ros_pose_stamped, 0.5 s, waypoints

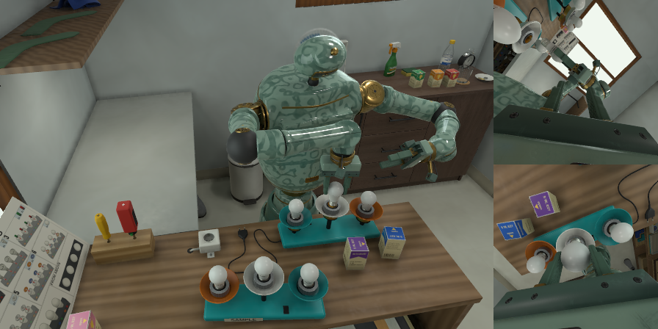R 393 -53 232, 0 -1 -100, -34 -94 1, 48. L 399 117 304, 2 -100 0, 50 1 87, 42. Base. Camera 1064 -539 949, -76 22 -61, 31 95 -3
right_pose: {position: {x: 0.3928, y: -0.0534, z: 0.2317}, orientation: {x: 0.985, y: -0.172, z: 0.001, w: 0.006}}
right_gripper: {position: 0.0485}
left_pose: {position: {x: 0.3994, y: 0.1173, z: 0.3044}, orientation: {x: 0.681, y: 0.189, z: -0.178, w: 0.684}}
left_gripper: {position: 0.0419}
base: {forward: 0.0000, left: 0.0000, turn_left: 0.000}

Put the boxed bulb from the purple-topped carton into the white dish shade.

right_pose: {position: {x: 0.3694, y: -0.0380, z: 0.2094}, orientation: {x: 0.985, y: -0.173, z: 0.000, w: 0.006}}
right_gripper: {position: 0.0436}
left_pose: {position: {x: 0.3994, y: 0.1173, z: 0.3044}, orientation: {x: 0.682, y: 0.188, z: -0.179, w: 0.684}}
base: {forward: 0.0000, left: 0.0001, turn_left: 0.000}
